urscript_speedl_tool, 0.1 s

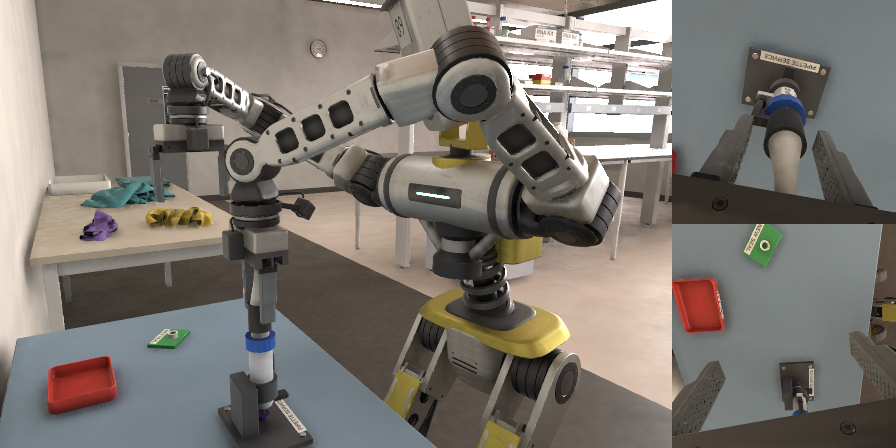R -259 121 866, 0 100 0, 78 0 63, 110. L -109 255 648, 0 100 0, 49 0 -87, 54. Base. Camera 1208, 0 20 98, 100 0 0

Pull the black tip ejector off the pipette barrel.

speedl(in_tool([0.000, 0.000, 0.000, 0.00, 0.00, 0.00]), a=5) # right
rq_move(0) # right
speedl(in_tool([-0.002, 0.002, 0.011, 0.00, 0.00, 0.00]), a=5) # left
rq_move(131) # left
set_base([0.000, 0.000, 0.00])
